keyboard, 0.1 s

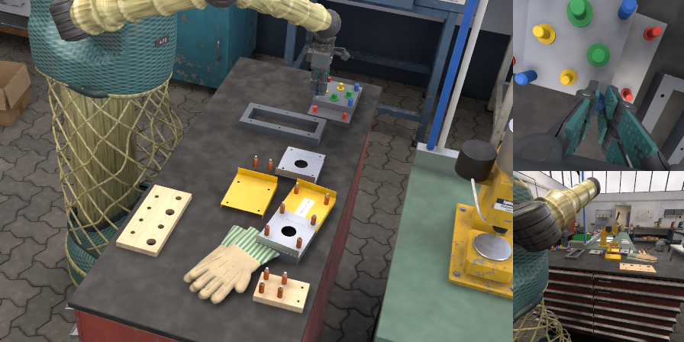R 279 1133 1874, 1 100 -1, -31 0 -95, 10. Base. Camera 1214, 4 62 78, 100 -7 0

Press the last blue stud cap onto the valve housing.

> f6 x10
